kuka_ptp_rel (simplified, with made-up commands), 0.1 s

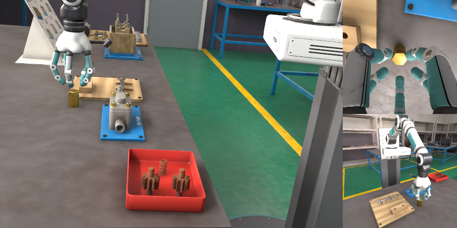R joints -4 61 69 0 50 -54, 725 51 84, 0 0 -100, 53 85 0, 47, tips 0 -34 147, 29 -9 146, 18 24 146, -18 24 146, -29 -9 146. Torso joints 715. Camera 346 1198 441, 6 -94 -35, -99 -10 9

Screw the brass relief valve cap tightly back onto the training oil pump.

PTP_REL {A1 0.00, A2 1.08, A3 -0.55, A4 0.00, A5 -0.54, A6 0.00}
GRIP(47.9)
